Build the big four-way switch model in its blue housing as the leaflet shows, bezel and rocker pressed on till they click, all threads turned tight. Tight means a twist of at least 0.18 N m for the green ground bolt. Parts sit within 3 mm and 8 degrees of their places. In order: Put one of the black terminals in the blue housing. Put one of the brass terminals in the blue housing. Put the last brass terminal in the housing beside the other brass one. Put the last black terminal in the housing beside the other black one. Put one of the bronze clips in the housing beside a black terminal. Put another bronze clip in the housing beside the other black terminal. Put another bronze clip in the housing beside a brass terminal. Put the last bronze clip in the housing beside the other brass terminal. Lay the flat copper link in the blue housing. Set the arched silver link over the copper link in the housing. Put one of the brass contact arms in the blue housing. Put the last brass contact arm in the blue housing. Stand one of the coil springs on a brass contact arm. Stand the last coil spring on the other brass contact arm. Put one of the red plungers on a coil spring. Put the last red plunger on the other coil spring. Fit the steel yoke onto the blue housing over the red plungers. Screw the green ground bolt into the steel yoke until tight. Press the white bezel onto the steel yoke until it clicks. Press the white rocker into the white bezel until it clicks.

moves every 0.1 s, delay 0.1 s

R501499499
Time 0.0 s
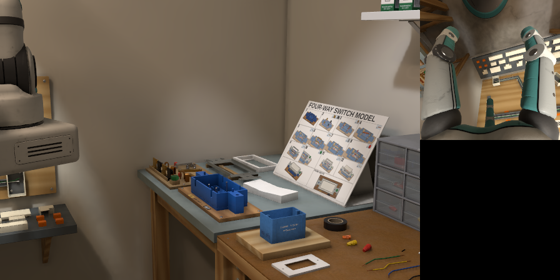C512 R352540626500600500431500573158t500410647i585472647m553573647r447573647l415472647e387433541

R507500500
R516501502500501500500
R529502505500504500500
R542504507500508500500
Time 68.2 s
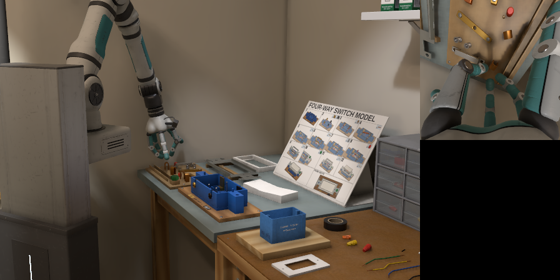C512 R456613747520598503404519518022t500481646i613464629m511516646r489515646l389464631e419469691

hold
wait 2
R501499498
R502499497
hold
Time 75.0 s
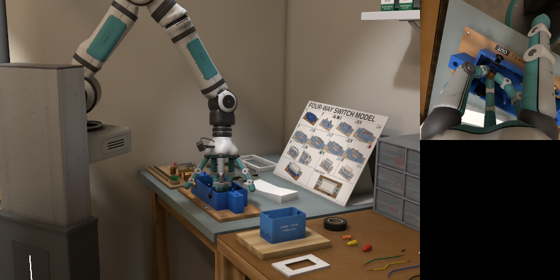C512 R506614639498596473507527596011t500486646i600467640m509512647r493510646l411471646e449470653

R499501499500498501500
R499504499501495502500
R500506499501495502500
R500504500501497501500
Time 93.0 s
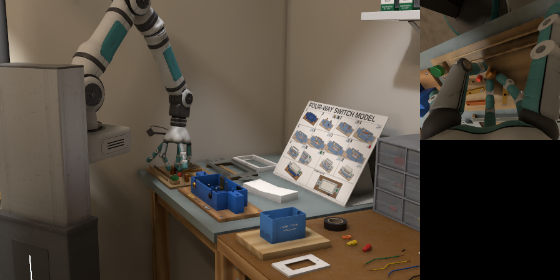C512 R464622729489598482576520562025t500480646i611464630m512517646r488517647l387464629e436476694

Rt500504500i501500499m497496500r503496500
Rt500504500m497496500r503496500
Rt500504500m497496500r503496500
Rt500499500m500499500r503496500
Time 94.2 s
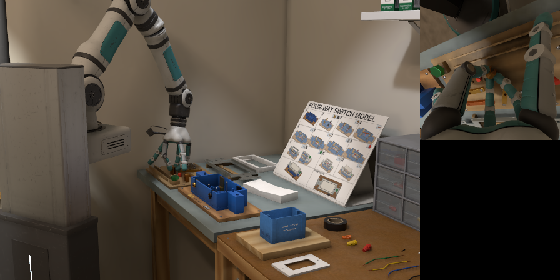C512 R464622729489598482576520562012t500486646i602467639m508512647r492510646l394465635e436476694

R502467495500506499500i499500501l506502504
R505459490501514497500i498501501l505502503
R512465478503526495500t500506496i496501503r503497498l502501502
R519477466504537494500t500507496m495492495l504501502
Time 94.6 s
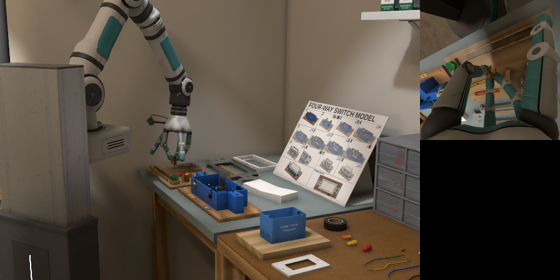C512 R465609727490598484582517555012t500485646i601467639m509512647r493510646l402468641e430469686

R524489460504543494500l504501502
R526496458504544495500i501500499l503501502
R526499457505543497500l503501502
R525499456505543498500l503501501
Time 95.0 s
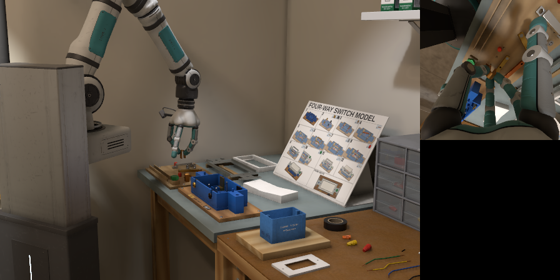C512 R475603712492600496600508498011t500486646i598468642m509512647r493510646l405469643e428464672

R525499456505543499500m495491495l501501500
R524500456506543500500r504497498l501500500
R525500457506543501500l503501501
R525499457506542503500
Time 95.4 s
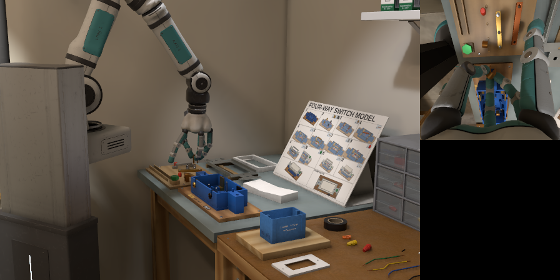C512 R487603691495599512573511432011t500486646i595469643m509512647r493510646l407470644e431462660

R525499457506542505500
R524502458507541506500
R518513467506534505500
R512522478504525504500
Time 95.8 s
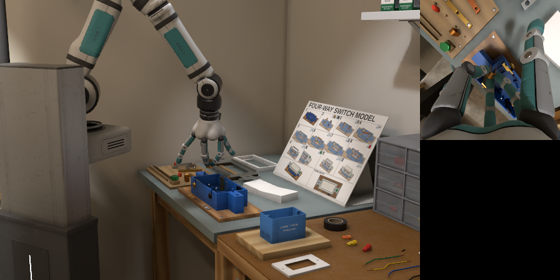C512 R497604675498597523525522406011t500486646i595469643m509512647r493510646l411471645e435463654

R506525490502513502500
R502521497500505500500
R499512500
hold
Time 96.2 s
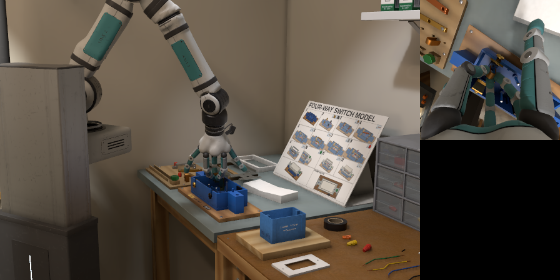C512 R501614669500596527500527404011t500486646i595469643m509512647r493510646l411471645e445468651

R499499500500499500500
Rm494491494r503498499
hold
hold
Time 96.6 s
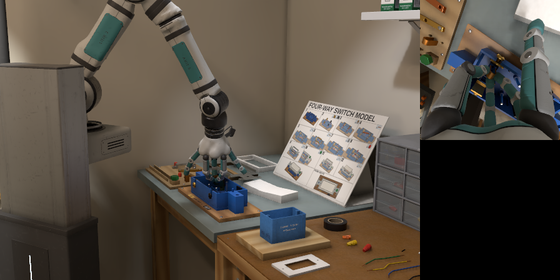C512 R501614669500596527501527404011t500486646i595469643m509512647r493510646l411471645e445468651

hold
R499499500
R498499501
hold
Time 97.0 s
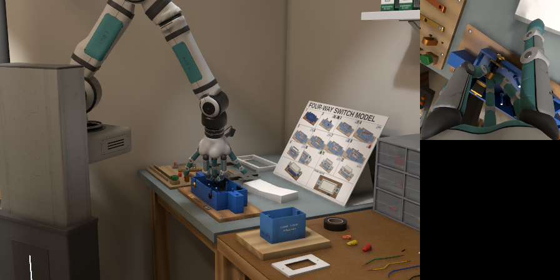C512 R501614670500596527501527404011t500486646i595469643m509512647r493510647l411471645e445468651

hold
hold
R500502499499498499500t501506497m493490493
R500505499498497498500
R500505500
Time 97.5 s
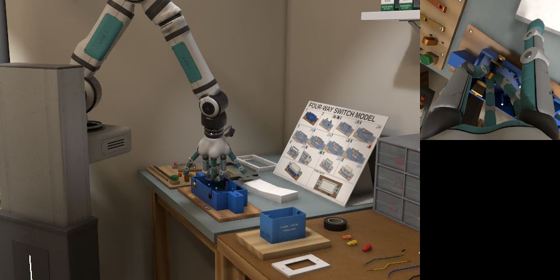C512 R500615670500597526502526403011t500486646i595469643m509512647r493510647l411471645e445468652

R499504500
R499502499
R499500498
R499500498
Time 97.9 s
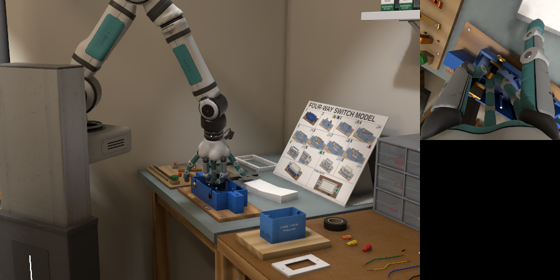C512 R500617670501597525504525403011t500485646i595469643m509512647r493510646l411471645e447469652

R498500498
R499501500498500500500
R500501502496500501500
R501502503493500501500
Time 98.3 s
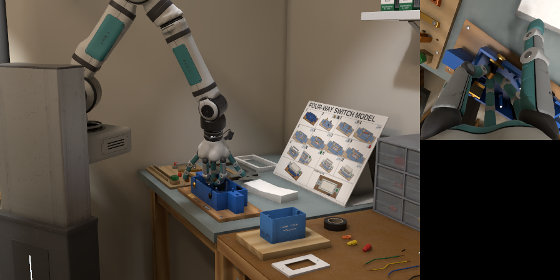C512 R500617669501597524504524403011t500485646i595469643m509511647r493510646l411471645e447469652

R501502503492500501500
R500501502495500501500
hold
hold
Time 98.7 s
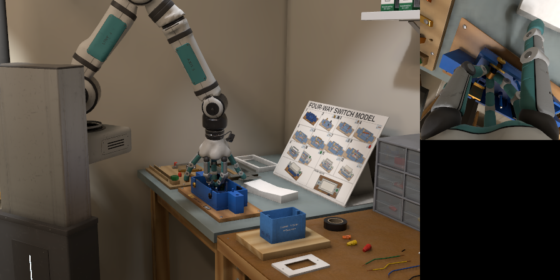C512 R501618670499599515504515401011t500485646i595469643m508512647r493510646l411471645e448470655

hold
hold
Rt500503499i502499499m497495497r501499499
R499500500t500501500i501500500m500499500r500499500
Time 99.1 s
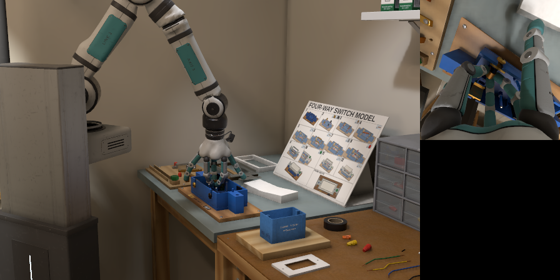C512 R501618670499599515504515401011t500485646i595469643m508512647r493510646l411471645e448470655

Rt500499500m500501500r500501500
Rm500501500r500501500
Rt500499499m500501499r499502500
Ri502499499m501501500r499502500l498500499
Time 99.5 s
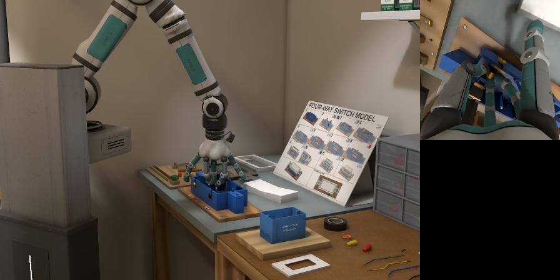C512 R500618670499599515504515401014t500484647i594470644m509513647r492511647l411471645e448470655

Rt500497500i504498497m502502500r498503500l496499498
R499498499t500498500i506498496m502502500r498503500l493498497
R499489499i508497494r498503500l487495492
R498479502500499500500i509497493l485495490
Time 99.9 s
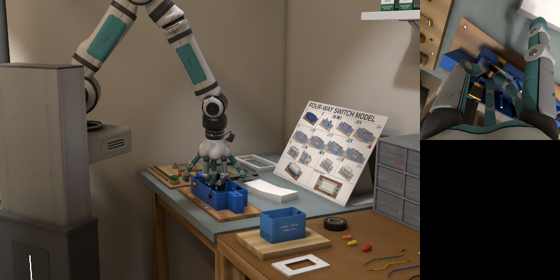C512 R500618670499599515504515401019t500481646i598468641m511515647r490513647l406469643e448470655

R492471512500494500500i508497494l487496491
R484470524501488499500t500500501i509497492l490497493
R477480535502483499500i508498493l494498495
R471493543503480499500l497499497
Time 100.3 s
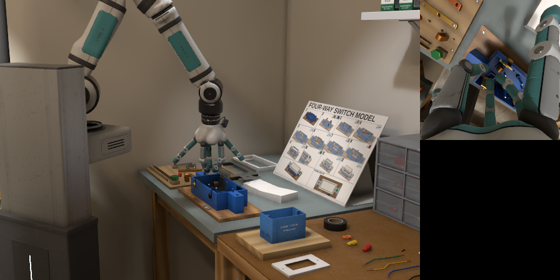C512 R496606677498599515516516403021t500481646i609465633m511515647r489515647l390464632e437464656

R470499546503479499500l498499498
R470501546503479499500l496499496
R471505543504480498500l496499496
R475509538504482498500i504498496l498499498
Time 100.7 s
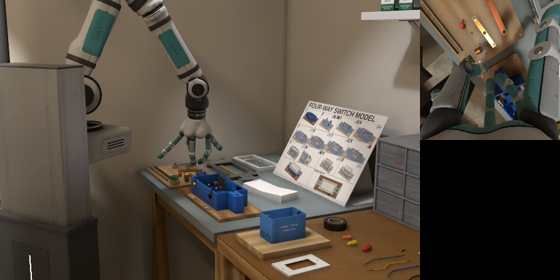C512 R483606697495598518546518413021t500481647i609465633m511515647r489515647l389464631e431462662

R485516523502489499500l497499497
R494520508501496500500l497499497
R500514500i503499497l499500498
hold
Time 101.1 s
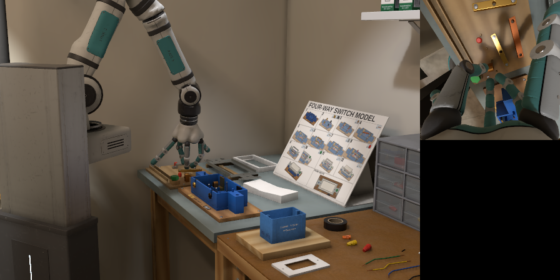C512 R477613706494598519557519420021t500481647i611464631m511515647r489515647l388464630e434464668

R500500499501500500500l498499498
R499499499l498499498
hold
hold
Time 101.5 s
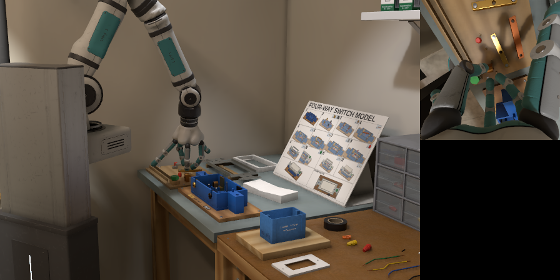C512 R477613705494598520557520421021t500481647i611464631m511515647r489515647l388464630e435465668

Rl499500499
R500503499500501500500t500497500m501502500r498502500
R500509499500504500500
R500513499500505500500
R500514499
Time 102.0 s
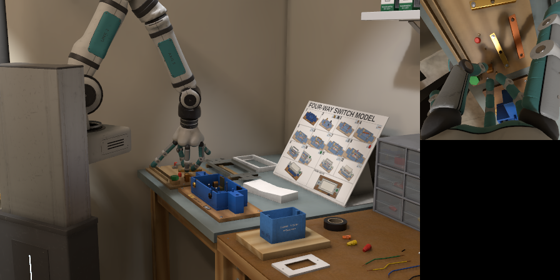C512 R478615705494598520555520419024t500479647i611464631m512516647r488516647l387464629e436466669

R500513499
R499511499
R500507499
hold
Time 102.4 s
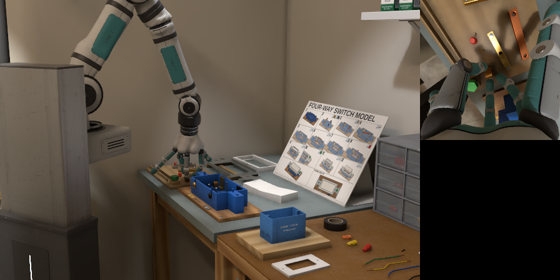C512 R478621705495598520553520418026t500479647i611464631m512517647r488517647l387463629e441469671

hold
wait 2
Rt500503500i502500498m499498500r501499500
Rt500506500m497495500r503496500
hold
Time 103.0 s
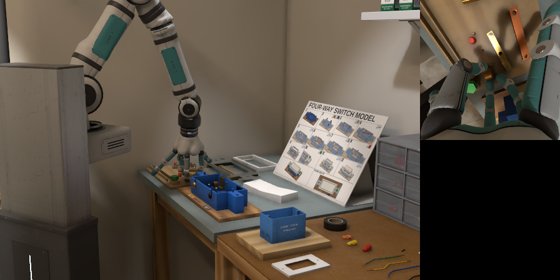C512 R478622705495598520553520418026t500479647i611464631m512517647r488517647l387463629e442469672

Rt500506500i502499498m496495500r503496500
Rt500506500m496495500r503496500
Rt500501500m496495500r502497500
Rt500502499m498498499r501498499
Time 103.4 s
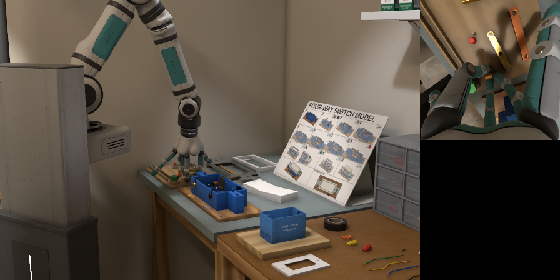C512 R478622705495598520553520418014t500485648i611464631m509512647r490513647l387463629e442469672

Rt500506496i501500499m497497497r503496497l501500501
Rt500510495i498501502m496495496r505494496l505502505
Rt500511494i494502505m496494495r506493495l506502505
Ri493502506l506502505
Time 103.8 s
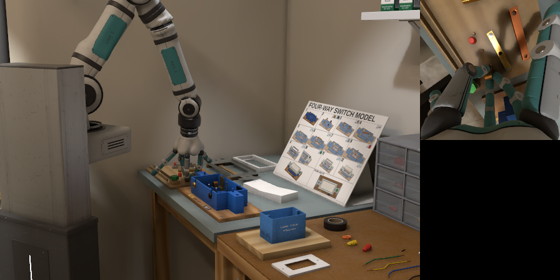C512 R478622705495598520553520418012t500486647i610464632m507510647r491513647l388464630e442469672

Ri493502506m496495496r505492495l506502505
R499498500i494502505m496497498l506502505
R499491500t500508496r506490494l506502505
R500482498m496499499l506502504
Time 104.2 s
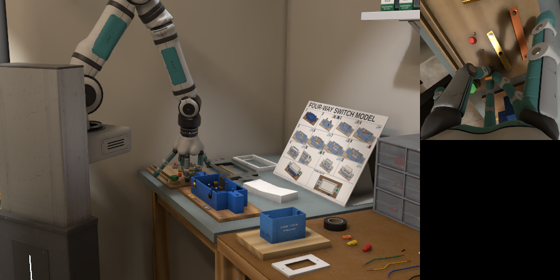C512 R478622705495598520553520418010t500488646i603467638m507508645r490514648l395466636e441469672

R502469494500499501500t500506497l503501502
R504462488500497501500
R510470474500494502500m495500499l503501502
R515483462500493503500
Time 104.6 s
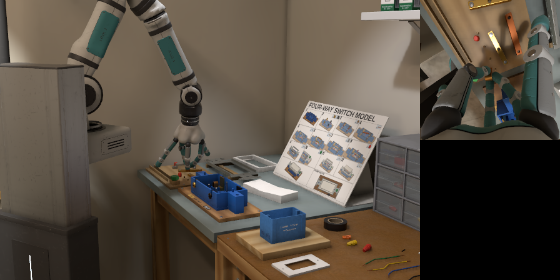C512 R479608702493598520556520420010t500488646i599468640m507508646r490514648l401468640e431463664

R519493455500492504500
R520498454500492503500
R520501453500492503500
R519502454500492503500
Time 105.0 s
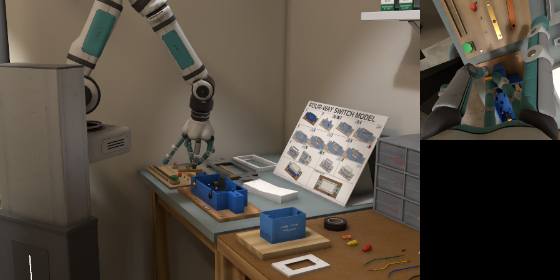C512 R486605685487597520563523426010t500488646i599468640m506508646r489513648l404469642e434463658

R516508460500493503500
R513515468500494502500t499506497m496501499r508490494
R508520482
R502519494499499501500t499506497r509490493
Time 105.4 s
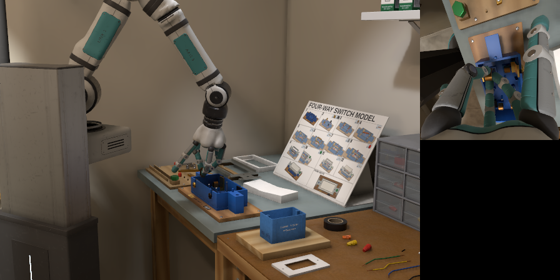C512 R493609668481596519569527433010t500488646i599468640m506508646r489514648l404469642e443467653

R499511500
hold
hold
hold
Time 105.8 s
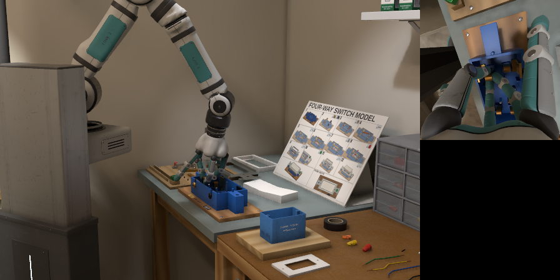C512 R494614667480596518569527433010t500489646i599468640m506509646r489514648l404469642e448470652

R500503499503494500500
R500506499505490500500t499505497
R500506499504493500500
R500503500
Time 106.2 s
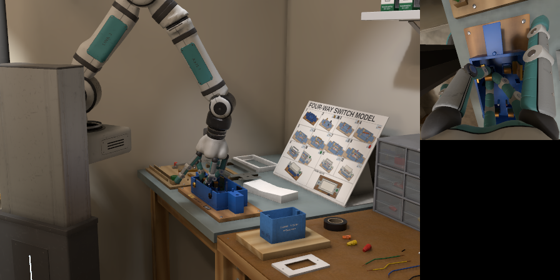C512 R494616667478595521575530441010t500489646i599468640m506509646r489514648l404469642e451472652

R500501500t499505498m496501499r510489492
R500500499
R501500499
R501500499
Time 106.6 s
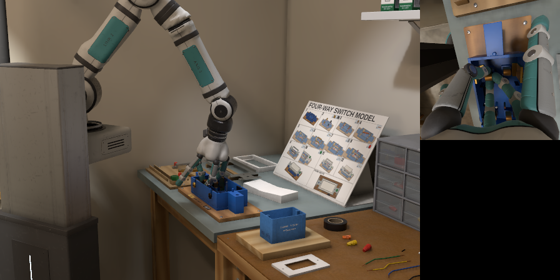C512 R494617667478595521575530442010t500488646i599468640m506509646r489514648l404469642e451472652

R499501500499500498500
R498501500498500496500
R497502501497500494500
R496503501496500493500
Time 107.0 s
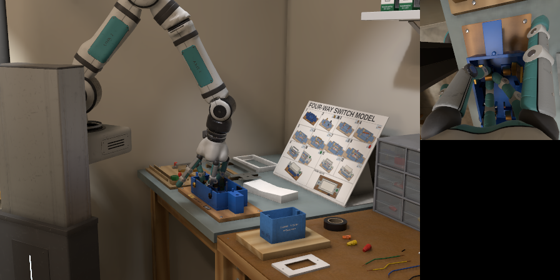C512 R494617667481596520576527441010t500488646i599468640m506509646r489514648l404469642e451472652

R497501501497500495500
hold
hold
hold
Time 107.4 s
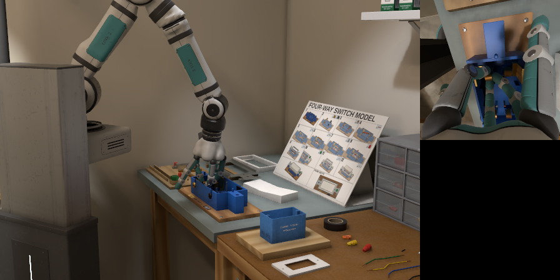C512 R493618667487598516578520440010t500488647i599468640m506509646r489514648l404469642e448470653

R499500500t499503499i501500500m498500500r505495497
R499501500t500501500m500499500r500499500
Rt500499500m500501500r500501500
Rm500501500
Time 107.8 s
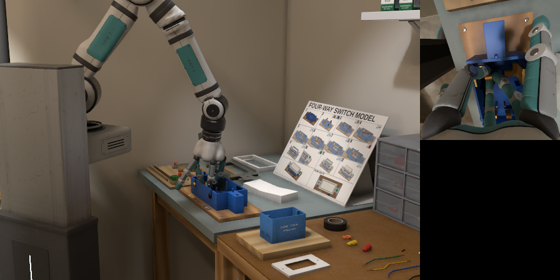C512 R493619667487598516578520440012t500488647i599468640m507509647r488515648l404469642e448470653

Rt500499499i499500501m501502499r500500499
Rt500498500i500500501m501502500r500501499
Rt500495500i499500501m503504500r497503499
R499497500
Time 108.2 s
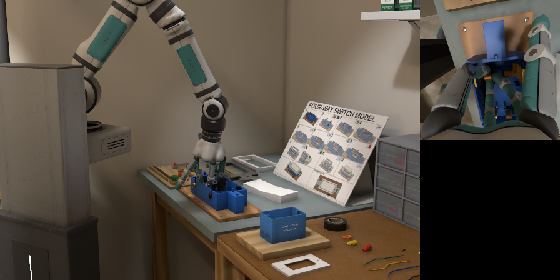C512 R493619667487598516578520440015t500486647i600468640m507511646r488516648l404469642e448470653

R499489500i504499497m502504500r499501500l495498497
R499480501500497500500i509497493m502502500r501499500l491497494
R500476510502483497500t500499500i507497494r503497500l488496491
R500478520503468494500i505498496
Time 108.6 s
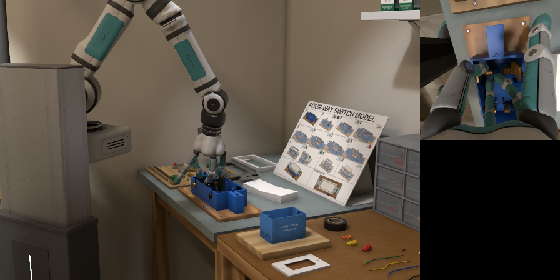C512 R493613668487598516581520444022t500482647i603467638m510514646r487517647l398467638e445468653

R499487524504458492500i508497493r502498499l493498494
R499495522504452491500i509497492
R500499520504450492500i507498494l496499496
R500499520504450492500i504499496
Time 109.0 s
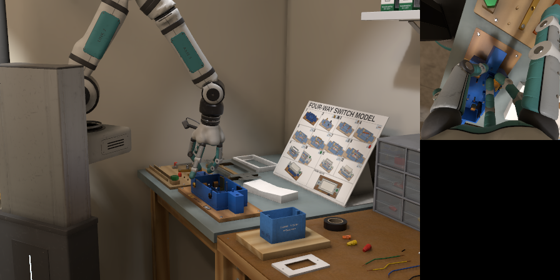C512 R493608677489599513599510506020t500481647i610464632m511514646r489515647l391465633e439465657

R500500521504450492500i503499497
R500500521503449493500
R500499520502449493500i503499497
R500499520503450493500
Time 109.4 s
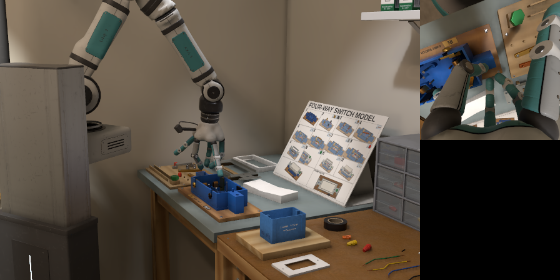C512 R493608686491599510568499574020t500481647i611464631m511514646r489515646l391465633e439466661

R500499520503450494500i503499497
R499500520502449494500
R499500521501449494500
R500499521501449495500
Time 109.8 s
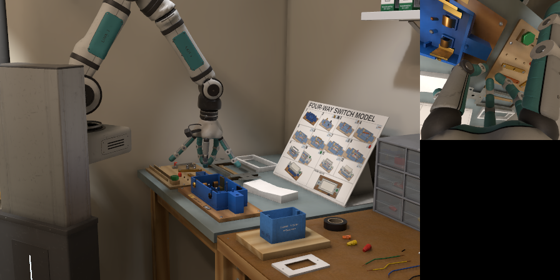C512 R494608695494600507497493600020t500481647i611464630m511514646r489515646l391465633e439466665

R500499520501449496500
R499499520501449496500
R499499520501450496500
R500499520500450496500
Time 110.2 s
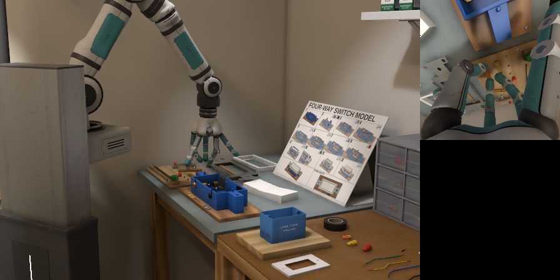C512 R494608705496600504428494569020t500481647i612464630m511514646r489515646l391465633e439468670

R500499520500449497500
R500500520500449497500
R499504519499451497500
R499509517499456498500
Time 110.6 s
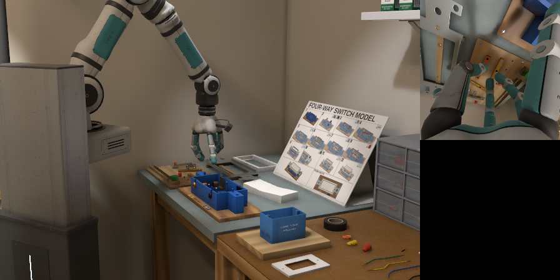C512 R494609714498600501400498501020t500481647i612464630m511514646r489515646l391465633e439469675

R499516510500470499500
R500520503500486500500
R500513499500496500500
R500503498501499499500
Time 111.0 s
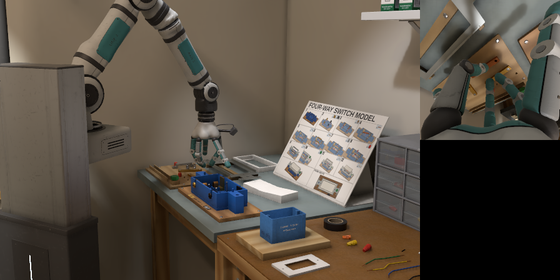C512 R494616718499600499407499464020t500481647i612464630m511514646r489515646l391465633e443473680

R499499498
hold
R500501500t500498500m501502500r499502500
R500507500t500497500m502503500r498503500
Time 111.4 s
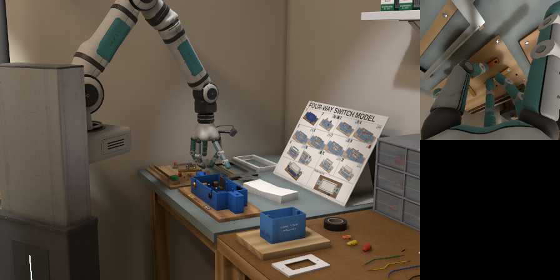C512 R494616717500600500407500463020t500481647i612464630m511514646r489515646l391465633e443473680

R499513499500501500500t500497500
R499515499
R500513499
R499512499
